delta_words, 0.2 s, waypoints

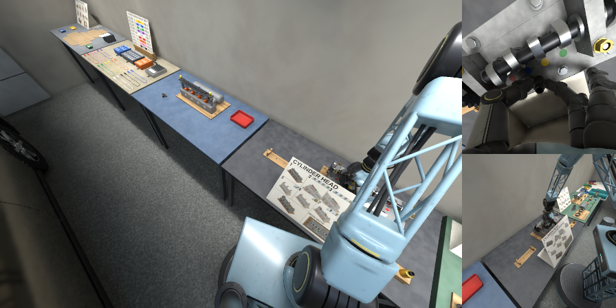R 607 812 365, 0 100 -3, 32 -3 -95, 18, tips 0 -21 175, 30 98 175, 0 20 178, -30 96 176. Base. Camera 938, 0 82 57, 100 0 0

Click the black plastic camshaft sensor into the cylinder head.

R down 8 tipaway 0 close 15t500527487i500500500m500456475r500500500 B500500500
